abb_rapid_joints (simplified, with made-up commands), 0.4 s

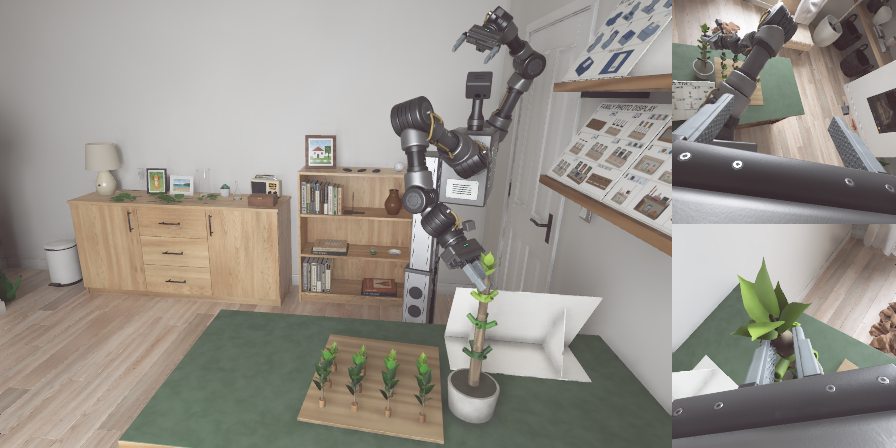R joints 36 126 -112 115 33 -7 -78, 197 -748 1176, 69 -38 -62, -47 -88 1, 21. L joints 154 -6 -38 76 -59 44 158, 29 -177 1772, -32 -74 -59, -93 13 35, 110. Torso joints 930. Base. Camera 248 -1785 1627, -39 87 -29, 91 41 1
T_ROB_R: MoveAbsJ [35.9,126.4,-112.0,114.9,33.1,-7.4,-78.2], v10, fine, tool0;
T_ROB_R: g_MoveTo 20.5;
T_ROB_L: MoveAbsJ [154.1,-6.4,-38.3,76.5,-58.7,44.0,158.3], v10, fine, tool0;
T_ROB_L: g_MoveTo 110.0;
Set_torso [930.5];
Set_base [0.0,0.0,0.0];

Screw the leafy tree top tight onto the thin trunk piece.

T_ROB_R: MoveAbsJ [28.3,125.4,-96.6,127.7,14.9,-43.5,-50.9], v200, fine, tool0;
T_ROB_R: g_MoveTo 0.0;
T_ROB_L: MoveAbsJ [153.9,-6.2,-38.0,77.0,-58.7,43.8,158.5], v10, fine, tool0;
Set_base [-0.1,-0.1,0.0];
